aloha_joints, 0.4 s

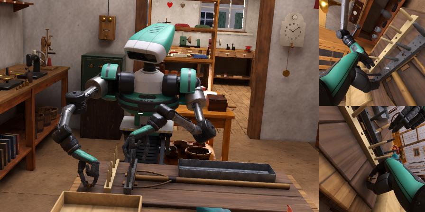R joints 82 25 -84 35 127 -65 -114, 675 -172 40, 39 11 -91, -21 98 3, 5, tips 14 33 124, 16 62 125, 6 44 66, -10 41 59, -21 41 53. L joints 53 17 -37 92 57 -76 -51, 570 -2 126, 40 -2 -92, -4 100 -4, 46, tips 15 -16 124, 24 -77 125, 6 -77 125, -10 -40 66, -22 -39 60. Torso joints 264. Base. Camera 2166 142 689, -98 -4 -21, -5 100 5
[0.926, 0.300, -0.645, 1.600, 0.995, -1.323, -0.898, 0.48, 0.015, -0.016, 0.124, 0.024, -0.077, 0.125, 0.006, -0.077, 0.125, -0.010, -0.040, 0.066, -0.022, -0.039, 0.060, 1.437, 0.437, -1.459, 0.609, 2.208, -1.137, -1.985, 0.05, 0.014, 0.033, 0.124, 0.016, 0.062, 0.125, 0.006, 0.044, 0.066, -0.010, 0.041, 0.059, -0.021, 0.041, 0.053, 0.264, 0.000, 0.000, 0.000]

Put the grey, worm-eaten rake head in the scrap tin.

[0.929, 0.299, -0.644, 1.602, 0.994, -1.326, -0.896, 0.48, 0.015, -0.016, 0.125, 0.023, -0.078, 0.125, 0.006, -0.078, 0.125, -0.010, -0.040, 0.065, -0.021, -0.039, 0.059, 1.513, 0.550, -1.503, 0.794, 2.257, -1.092, -1.856, 0.00, 0.015, 0.037, 0.123, 0.016, 0.058, 0.124, 0.006, 0.044, 0.066, -0.010, 0.042, 0.059, -0.021, 0.041, 0.054, 0.263, 0.000, 0.000, 0.000]
